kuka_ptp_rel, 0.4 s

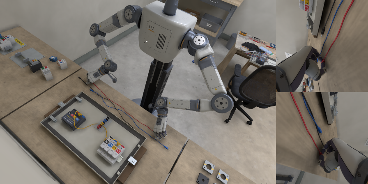R joints 14 52 -63 120 -13 -96 57, 381 -330 4, -7 -61 -79, 99 -10 0, 0, tips 18 36 107, 19 55 108, 7 43 67, -10 40 59, -21 40 54. L joints 59 54 -114 118 3 -91 79, 413 332 3, 0 61 -79, -100 1 0, 0, tips 20 -36 106, 19 -56 108, 6 -45 63, -10 -43 56, -22 -42 51. Torso joints 807. Base. Camera 938 361 942, -58 -29 -76, -58 80 14

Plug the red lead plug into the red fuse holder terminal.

R: PTP_REL {A1 1.60, A2 1.89, A3 2.46, A4 5.59, A5 2.07, A6 -3.20, A7 -1.99}
R: SET_index({index_x -0.3, index_y -0.9, index_z -0.2})
R: SET_middle({middle_x 0.0, middle_y 1.0, middle_z -2.4})
R: SET_ring({ring_x -0.4, ring_y 0.8, ring_z -1.0})
R: SET_little({little_x -0.6, little_y 1.6, little_z -3.1})
L: PTP_REL {A1 4.16, A2 2.76, A3 1.71, A4 5.20, A5 3.17, A6 -1.68, A7 -0.26}
